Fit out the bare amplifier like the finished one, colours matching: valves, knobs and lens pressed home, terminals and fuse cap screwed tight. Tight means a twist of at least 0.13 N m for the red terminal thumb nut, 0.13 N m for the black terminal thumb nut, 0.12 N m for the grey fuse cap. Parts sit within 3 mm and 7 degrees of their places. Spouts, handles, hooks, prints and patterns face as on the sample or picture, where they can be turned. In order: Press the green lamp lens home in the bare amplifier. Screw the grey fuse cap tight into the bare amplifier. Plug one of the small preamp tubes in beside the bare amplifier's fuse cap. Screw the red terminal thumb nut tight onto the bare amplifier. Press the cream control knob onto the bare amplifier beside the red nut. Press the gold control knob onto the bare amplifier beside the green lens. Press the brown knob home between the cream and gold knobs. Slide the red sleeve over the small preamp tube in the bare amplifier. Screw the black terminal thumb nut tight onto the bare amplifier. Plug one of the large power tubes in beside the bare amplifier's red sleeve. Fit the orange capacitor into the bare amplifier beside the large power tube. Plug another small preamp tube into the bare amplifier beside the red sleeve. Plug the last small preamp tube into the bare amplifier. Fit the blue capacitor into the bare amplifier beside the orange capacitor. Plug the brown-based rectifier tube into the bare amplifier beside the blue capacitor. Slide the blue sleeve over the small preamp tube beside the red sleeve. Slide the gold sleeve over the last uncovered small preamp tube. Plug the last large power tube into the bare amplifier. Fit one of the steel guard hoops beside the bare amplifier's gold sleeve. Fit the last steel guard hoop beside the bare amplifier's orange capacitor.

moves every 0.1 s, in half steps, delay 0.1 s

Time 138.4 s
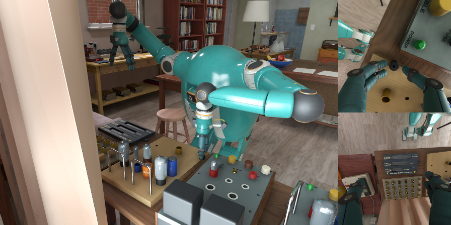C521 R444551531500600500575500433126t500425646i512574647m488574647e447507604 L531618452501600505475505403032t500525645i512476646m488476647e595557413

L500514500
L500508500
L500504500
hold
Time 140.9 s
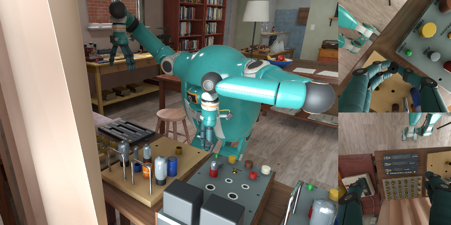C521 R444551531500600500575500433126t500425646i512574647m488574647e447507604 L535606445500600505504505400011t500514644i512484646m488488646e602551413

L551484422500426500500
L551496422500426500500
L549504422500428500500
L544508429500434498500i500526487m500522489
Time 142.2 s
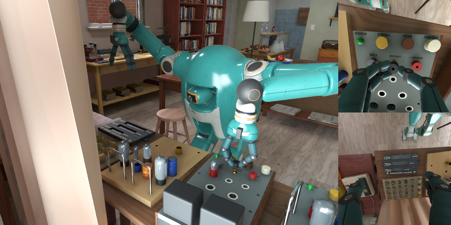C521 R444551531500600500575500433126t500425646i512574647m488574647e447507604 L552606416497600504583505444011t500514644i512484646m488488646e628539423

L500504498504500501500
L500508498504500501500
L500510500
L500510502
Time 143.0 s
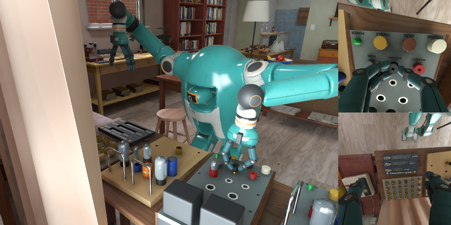C521 R444551531500600500575500433126t500425646i512574647m488574647e447507604 L552610416496600506583507445011t500514644i512484646m488488646e628540423

L500512500
L500500500
hold
hold
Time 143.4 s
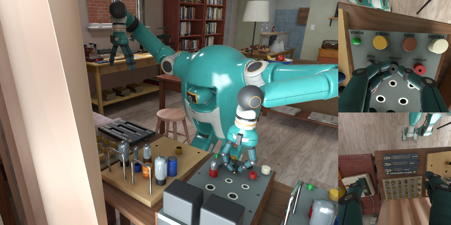C521 R444551531500600500575500433126t500425646i512574647m488574647e447507604 L552611416496600506583507445011t500514644i512484646m488488646e628540423

hold
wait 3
L500502502500504500500
L500502500500530500500
L500502500500560498500
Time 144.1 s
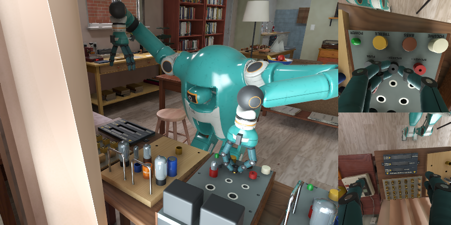C521 R444551531500600500575500433126t500425646i512574647m488574647e447507604 L552611416496600506581507441011t500514644i512484646m488488646e628540423

L498502500500584498500
L498502500500598498500
L498502500500604498500
L498502502500606498500
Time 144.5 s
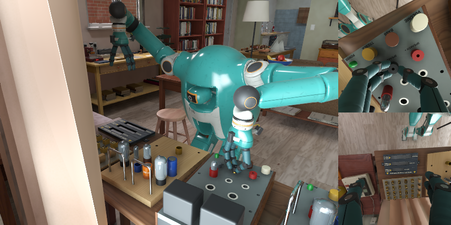C521 R444551531500600500575500433126t500425646i512574647m488574647e447507604 L552611416501600507519507402011t500514644i512484646m488488646e625543421

L498502502500606498500
L498504502500606498500e486504493
L501502504500606498500
L501502504500606498500
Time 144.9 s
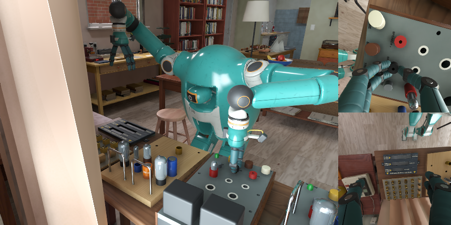C521 R444550531500600500575500433126t500425646i512574647m488574647e447506604 L551611417506600505452507412011t500514644i512484646m488488646e623545420

L503504503500604498500
L503502503500604498500
L502502502500606498500
L504504501500606498500
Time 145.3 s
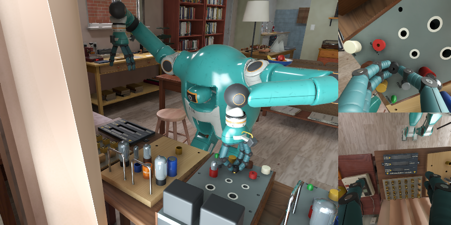C521 R444551531500600500575500433126t500425646i512574647m488574647e447506604 L551611418507600499402507482011t500514644i512484646m488488646e622546419

L504502501500606500500e511490504
L504502501500604500500
L504504499500604498500
L506502499500604498500
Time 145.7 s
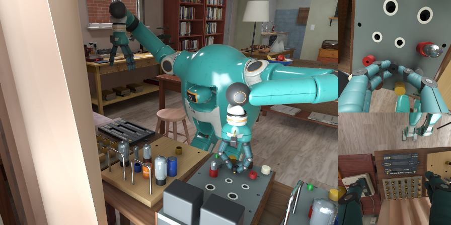C521 R444551531500600500575500433126t500425646i512574647m488574647e447506604 L552611418504600494413507548011t500514644i512484646m488488646e623544420

L506502499500606500500
L505504497500606500500
L503504497500606498500
L503502497498606498500
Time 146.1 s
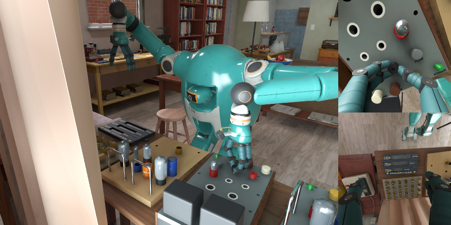C521 R444551531500600500575500433126t500425646i512574647m488574647e447506604 L552611418499600493473506596011t500514644i512484646m488488646e627543422

L503502495500606500500t500471484i500528485m500521490e513482512
L503504495500604500500
L503502495500604500500
L501502496500602498500
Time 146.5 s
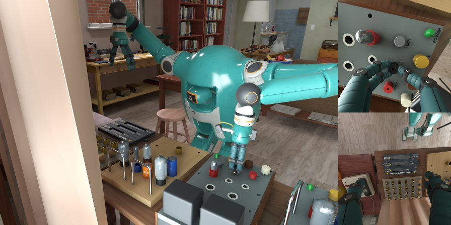C521 R444551531500600500575500433126t500425646i512574647m488574647e447507604 L553611417493600496557507582011t500514644i512484646m488488646e631539425

L501504496500592498500
L499504496500574500500
L500502498500544500500
L500502500500516500500
